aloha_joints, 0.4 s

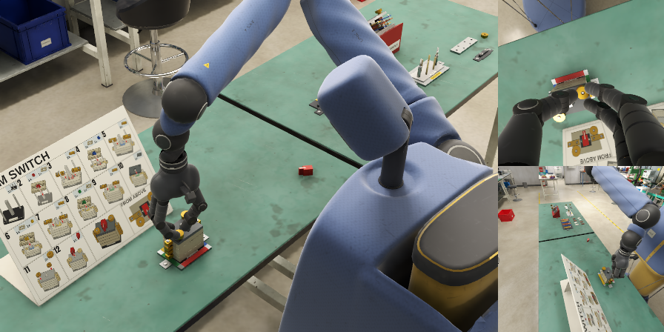R joints 121 9 -101 122 -69 23 131, 514 125 113, 0 0 -100, 27 96 0, 9, tips 0 -16 175, 15 15 177, -15 15 178. Torso joints 559. Base. Camera -477 835 1236, 57 -54 -62, -69 -73 0
[2.110, 0.158, -1.759, 2.136, -1.198, 0.393, 2.279, 0.06, 0.000, -0.016, 0.175, 0.015, 0.015, 0.177, -0.015, 0.015, 0.178, 0.559, 0.000, 0.000, 0.000]

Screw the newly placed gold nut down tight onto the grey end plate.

[2.150, 0.154, -1.804, 2.139, -1.134, 0.399, 1.514, 0.08, 0.000, -0.018, 0.176, 0.015, 0.016, 0.178, -0.015, 0.017, 0.178, 0.559, 0.000, 0.000, 0.000]
